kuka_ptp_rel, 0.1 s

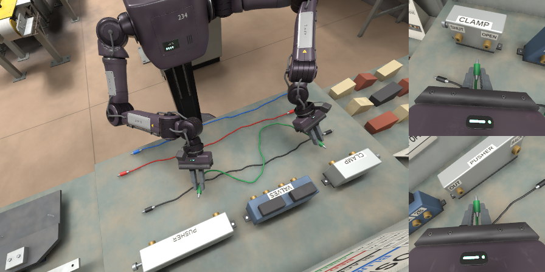R joints 34 22 -40 96 -15 -83 -94, 641 -135 97, 66 -21 -72, -48 -86 -19, 15. L joints 101 54 -124 93 -38 -30 -47, 649 354 73, 65 21 -73, 23 -97 -8, 14. Torso joints 740. Base. Camera 893 -139 783, -53 12 -84, 37 92 -10

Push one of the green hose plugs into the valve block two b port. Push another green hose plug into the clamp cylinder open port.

R: PTP_REL {A1 -0.55, A2 -1.94, A3 -0.31, A4 -0.77, A5 2.14, A6 2.37, A7 -4.24}
R: GRIP(0.0)
L: PTP_REL {A1 -0.58, A2 1.18, A3 0.47, A4 0.05, A5 1.93, A6 1.20, A7 -3.83}
L: GRIP(0.0)
